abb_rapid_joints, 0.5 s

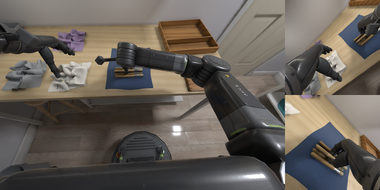R joints 82 10 -80 97 37 -90 75, 528 60 33, 1 0 -100, 99 11 1, 11, tips 16 34 124, 21 60 126, 4 59 126, -12 57 122, -27 56 110. L joints 104 77 -77 127 77 -75 42, 454 288 173, 0 0 -100, -99 17 0, 96, tips 15 12 123, 21 -106 124, 4 -106 125, -13 -107 122, -28 -104 102. Torso joints 176. Base. Head -3 54. Camera 149 -2 475, 44 -3 -90, -5 -100 1
T_ROB_R: MoveAbsJ [81.8,10.4,-79.5,97.0,36.6,-89.6,74.8], vmax, fine, tool0;
T_ROB_R: g_MoveTo 10.8;
T_ROB_R: Set_thumb [15.6,33.7,124.4];
T_ROB_R: Set_index [21.3,60.0,125.6];
T_ROB_R: Set_middle [4.2,59.0,125.5];
T_ROB_R: Set_ring [-12.4,57.1,121.7];
T_ROB_R: Set_little [-27.1,56.0,109.6];
T_ROB_L: MoveAbsJ [104.4,76.6,-77.2,127.0,76.7,-74.9,42.3], vmax, fine, tool0;
T_ROB_L: g_MoveTo 96.0;
T_ROB_L: Set_thumb [15.1,12.0,123.1];
T_ROB_L: Set_index [21.1,-105.7,124.2];
T_ROB_L: Set_middle [4.0,-106.2,125.3];
T_ROB_L: Set_ring [-12.5,-106.9,121.6];
T_ROB_L: Set_little [-28.1,-104.4,102.2];
Set_torso [175.6];
Set_base [0.0,0.0,0.0];
Set_head [-3.1,53.7];

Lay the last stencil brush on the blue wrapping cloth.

T_ROB_R: g_MoveTo 17.4;
T_ROB_R: Set_thumb [15.7,30.0,124.8];
T_ROB_R: Set_index [21.4,63.8,125.7];
T_ROB_R: Set_middle [4.2,62.6,125.8];
T_ROB_R: Set_ring [-12.5,60.8,121.7];
T_ROB_R: Set_little [-27.1,60.0,109.6];
Set_base [0.1,0.1,0.0];
